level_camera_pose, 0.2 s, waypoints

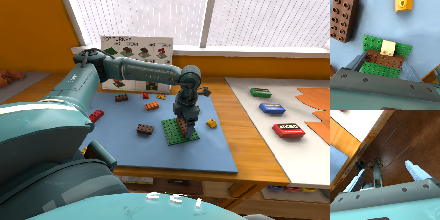R 454 116 -20, 0 100 0, 79 0 -61, 110. L 75 381 341, 0 100 0, 24 0 -97, 94. Base. Head 38 41. Camera 415, 0 66 75, 100 0 0
R614529245500600500579500439110 L519595335500600500524500403094 B500500500 E500500

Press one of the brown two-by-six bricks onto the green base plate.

L519595335500600500524500403084
